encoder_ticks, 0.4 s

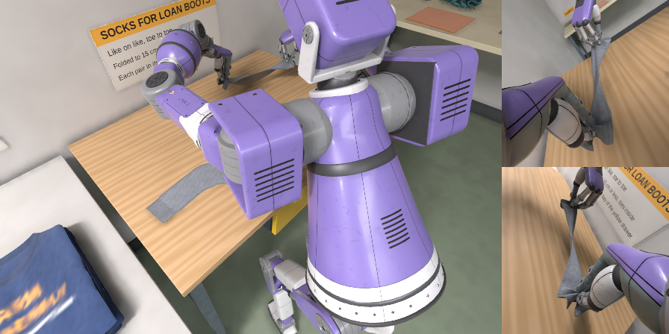R joints 97 33 -37 56 79 -81 -56, 669 -243 928, 11 -1 -99, 45 89 4, 0, tips 14 35 125, 21 48 125, 5 48 125, -13 47 121. L joints 112 21 -75 58 95 -61 -31, 666 31 928, 2 -3 -100, -47 88 -3, 0, tips 15 -32 124, 22 -46 124, 4 -46 125, -13 -47 122. Torso joints 372. Base. Camera -237 319 1477, 61 -25 -75, -42 -91 -3
3152,2429,1625,2686,2948,1129,1412,0,14,35,125,21,48,125,5,48,125,-13,47,121,3321,2288,1200,2708,3133,1349,1699,0,15,-32,124,22,-46,124,4,-46,125,-13,-47,122,372,0,0,2048

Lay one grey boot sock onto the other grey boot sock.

3190,2431,1618,2685,2957,1101,1430,0,16,49,120,20,41,122,4,45,124,-13,47,121,3351,2288,1209,2710,3140,1318,1713,0,16,-41,121,20,-41,122,5,-44,124,-13,-47,122,371,0,0,2048
